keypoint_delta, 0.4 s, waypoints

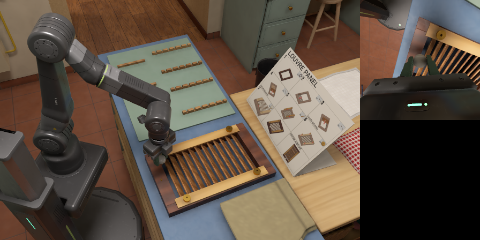R -64 1006 671, -1 100 1, 67 0 74, 32. Base. Camera 2001, 0 76 65, 100 0 0

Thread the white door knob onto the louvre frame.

R500501459527500517474501478 B500500500
